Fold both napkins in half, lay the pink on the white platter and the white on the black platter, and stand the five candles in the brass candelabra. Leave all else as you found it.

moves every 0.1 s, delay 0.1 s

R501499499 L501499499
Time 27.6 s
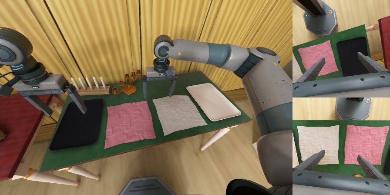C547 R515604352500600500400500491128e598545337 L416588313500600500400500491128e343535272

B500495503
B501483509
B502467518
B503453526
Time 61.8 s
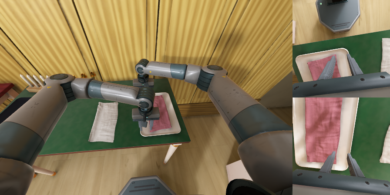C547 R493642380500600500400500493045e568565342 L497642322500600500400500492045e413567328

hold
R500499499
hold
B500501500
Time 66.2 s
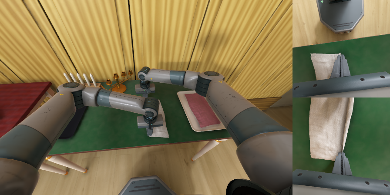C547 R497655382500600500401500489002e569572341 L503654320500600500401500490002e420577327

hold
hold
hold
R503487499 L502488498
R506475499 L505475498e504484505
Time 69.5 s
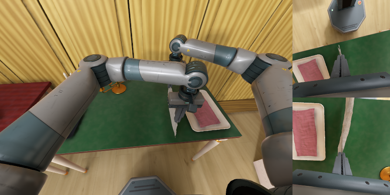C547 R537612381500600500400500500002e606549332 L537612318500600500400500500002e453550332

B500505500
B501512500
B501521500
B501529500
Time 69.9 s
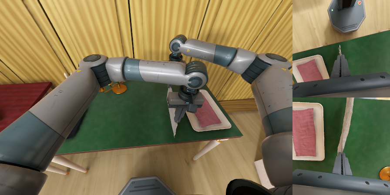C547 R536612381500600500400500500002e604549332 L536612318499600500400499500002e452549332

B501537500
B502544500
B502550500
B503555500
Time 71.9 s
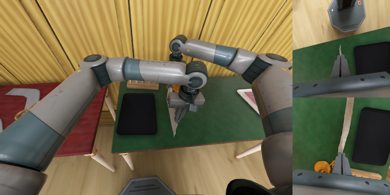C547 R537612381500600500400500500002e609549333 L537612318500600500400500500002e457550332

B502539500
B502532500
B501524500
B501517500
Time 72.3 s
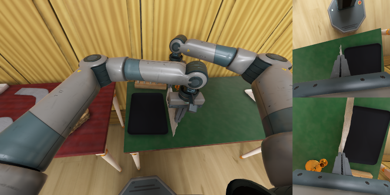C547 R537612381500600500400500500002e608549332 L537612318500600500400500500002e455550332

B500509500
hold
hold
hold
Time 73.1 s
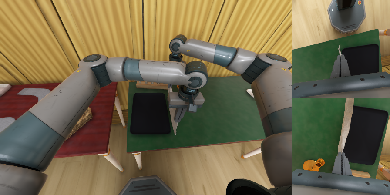C547 R537612381500600500400500500002e606549332 L536612318500600500400500500002e453550332

hold
hold
L499499499
hold
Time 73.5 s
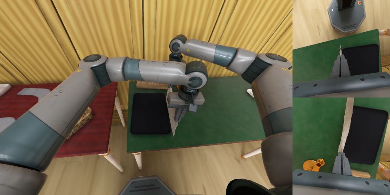C547 R537612381500600500400500500002e606549332 L536612318500600500400500500002e453550332

hold
hold
hold
hold
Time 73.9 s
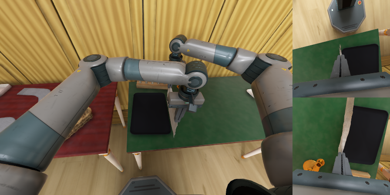C547 R537612381500600500400500500002e606549332 L536612318500600500400500500002e453550332

hold
R493501510 L494501510
R487504522 L489505522
R478512534500499500500 L480513534500499500500
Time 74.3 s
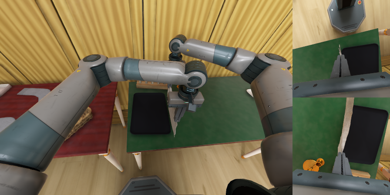C547 R535613384500600499400500500002e603549334 L535612322500600500400500500002e451550332

R471521536501499500500 L473521536
R464531526 L466530526
R459536513 L460536512
R454537502 L454538501
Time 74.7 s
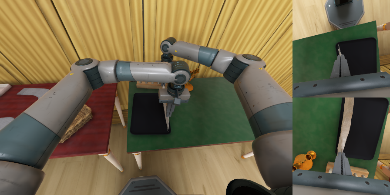C547 R524622394500600499400500499002e589554339 L525622331500600500400500499002e441556332

R451535498 L452536498
R454531498 L454532498
R460528499 L460528498
R468524499 L468524499e468513494
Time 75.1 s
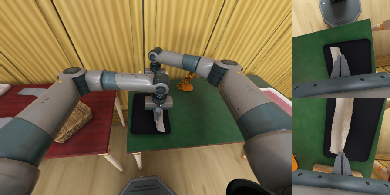C547 R510633394500600500400500499002e579559341 L511633331500600500400500499002e429562331

R473521499 L473522498e473511494
R477520499 L476520498e477510494
R478520499 L477520498e477513493
R477521498 L478521499e479513493
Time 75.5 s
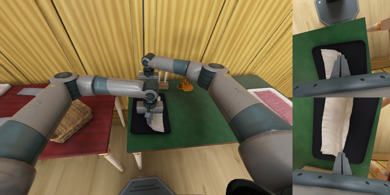C547 R500642394500600500400500499002e567565342 L501641331500600500400500499002e417567329

R478520499 L478521499e478514492
R479519499 L479520499e479512492
R481517499500500500516 L481518499500500500516e482509493
R485512499 L485512499
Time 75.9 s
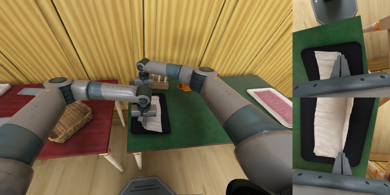C547 R493649394500600500400500499018e560569342 L494649331500600500400500499008e410571326

R487505499501500500504 L488505499500500500514
R484500499 L483499499
R477496498501500500506 L477496498500500500506
R474489498 L474490499
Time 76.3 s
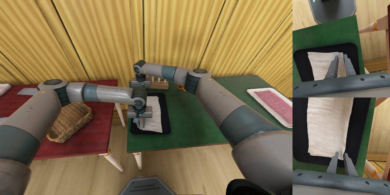C547 R488650394500600500400500499028e556569341 L489650331500600500400500499028e406572325

R476483498 L476484499
R485485499 L485485499
hold
R500497499
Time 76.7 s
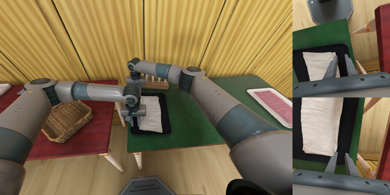C547 R481646394500600501400500499028e549567342 L482646331500600500400500499028e399569323

hold
hold
L500499499
hold
R501495498501498501500 L498492501502500500500
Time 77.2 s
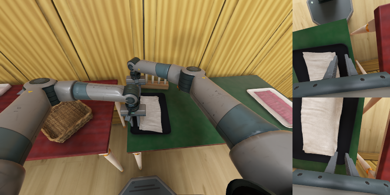C547 R481646394500600500400500499028e548567342 L482646331500600500400500499028e398568322

R503487497504496502500 L496478505504500500500
R506480495507493503500 L491465511506499500500
R511477492510490504500 L484458515508499500500
R514480491512488505500 L479461517509499501500
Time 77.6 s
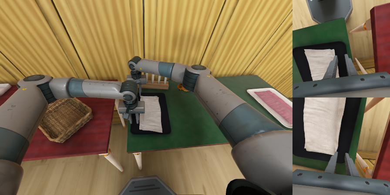C547 R482641392497600507400498492028e557564342 L479637334500600506400500498028e395562322

R514485491514486506500 L476467519511500501500e476475492
R513489492515486507500 L474473520512500501500e476479490
R514491492516485507500 L471476521512499501500e472482487
R515491491516485507500 L469477522512499500500e473484485
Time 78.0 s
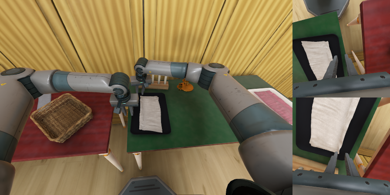C547 R487637390489597522403494477028e570563342 L471627340500598518400500498028e389556320

R515491488516485507500 L469477524512499500500
R515492486515485507500 L469479526513499501500
R515492484515485507500 L470479529513499501500
R516492481515485507510 L469480535513499501503
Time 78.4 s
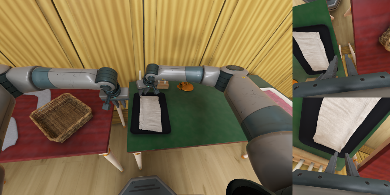C547 R492633386474589538410492456028e591564337 L459618350499594533400500497028e377549313

R518493476515485507500 L466480542512499500500
R518494470514486506509 L464481549511499500500e478493483
R519495466513487506500 L464482554511500501500e481494485
R517496464513487506509 L466483557511500501505e487495489
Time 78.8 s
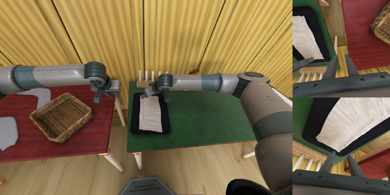C547 R498631377460579547420495441047e608568329 L447612366498589545400500496031e369547307

R517497464513488506500 L467485558511500501500e489499491
R515497467512489505504 L470487553510499500500
R512497472509491504500 L476489543508499500500
R508498481506494503500 L484492528
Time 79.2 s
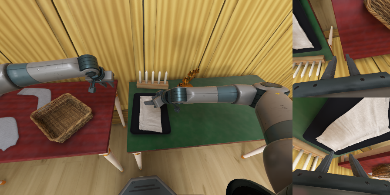C547 R503631367450570551428499431060e619572322 L438609383498584554400500495036e366547304

R504499489 L492495515503500500500
hold
hold
hold
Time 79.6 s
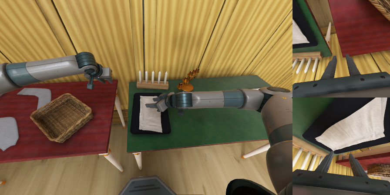C547 R505631363447567552430500428060e624574317 L435607389497582557400500495036e365547304

hold
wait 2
B501495500
B502487500
B505477500
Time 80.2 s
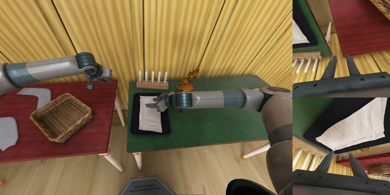C547 R505631364447567552430500428060e625574317 L435607389498582557400501495036e366547304

B507468500
B508459499
B509451499
B511444499
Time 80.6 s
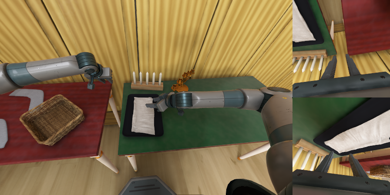C547 R505631364447567552430500428060e625574317 L435607389498582557400500495036e366547304

B512438499
B513434499
B514430499
B514428499
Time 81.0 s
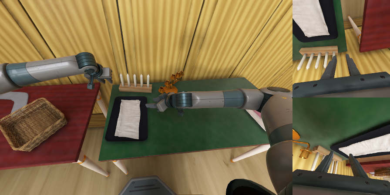C547 R505631364447567552430500428060e624574317 L435607389498582557400500495036e365547304

B514427499
B514428499
B514430499
B513434499
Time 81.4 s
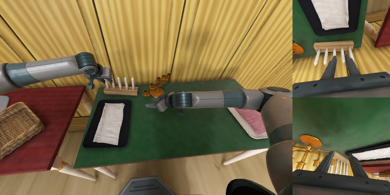C547 R505631364447567552430500428060e624574317 L435607389497582557400500495036e365547304

B512438499
B511443499
B510450499
B508458500
